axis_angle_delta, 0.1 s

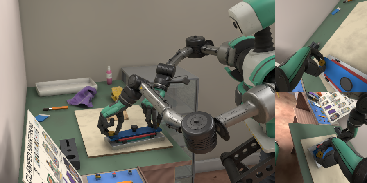R 435 -69 63, -1 -1 -100, 54 84 -1, 18, tips 15 30 124, 24 63 126, 6 63 125, -9 41 57, -21 40 52. L 602 15 63, 0 0 -100, -100 6 0, 19, tips 16 -31 124, 23 -65 125, 6 -64 125, -10 -40 59, -21 -40 53. Base. Camera 467 1238 599, 3 -96 -29, -100 -3 0

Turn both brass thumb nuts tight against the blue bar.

right position: 0.1 0.0 0.1; rotation: -0.02 -0.03 -1.00 15.3; gripper: 0.3; thumb: 0.3 2.1 -0.7; index: -0.2 -1.2 -0.4; middle: 0.0 -0.8 -0.4; ring: -0.1 0.1 -0.1; little: 0.0 0.0 0.0
left position: 0.0 -0.1 0.0; rotation: -0.05 0.00 -1.00 15.5; gripper: 0.4; thumb: 0.0 -1.7 -0.6; index: -0.1 1.0 -0.3; middle: 0.0 1.1 -0.4; ring: 0.0 -0.1 -0.2; little: 0.0 -0.1 -0.1
base: 0.0 0.0 0.0
